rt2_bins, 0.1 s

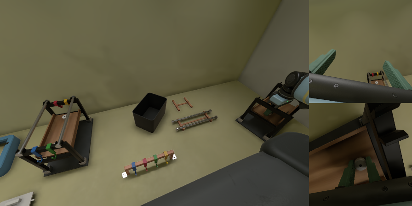R 365 -774 133, 0 0 -100, -2 100 0, 25. L 405 401 619, 99 -12 -7, -14 -92 -37, 110. Base. Head -20 44. Camera 158 -28 639, 68 -25 -70, -34 -94 0

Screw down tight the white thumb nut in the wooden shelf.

0 128 128 128 128 128 86 255 128 128 128 128 128 128 0 128 128 128 128 128
